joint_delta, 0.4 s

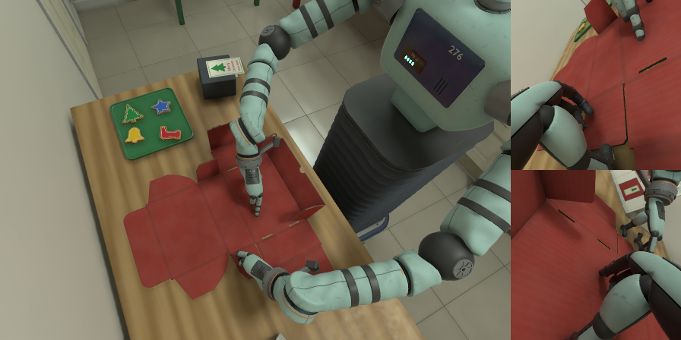R joints 56 26 -59 76 86 -60 -5, 503 5 10, 0 -1 -100, 33 94 -1, 63, tips 13 -12 102, 13 91 103, 5 36 62. L joints 47 30 -29 55 100 -67 -40, 594 172 2, 6 -12 -99, -47 87 -14, 27, tips 12 -11 91, 13 -66 91, 5 -36 62. Torso joints 295. Base. Camera 680 285 759, -25 -41 -87, -89 44 5

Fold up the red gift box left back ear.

R491494501488499512481485t499506501i501503498m500500500 L502505498517499497521485t503496499i500500500m500500500 B500500500
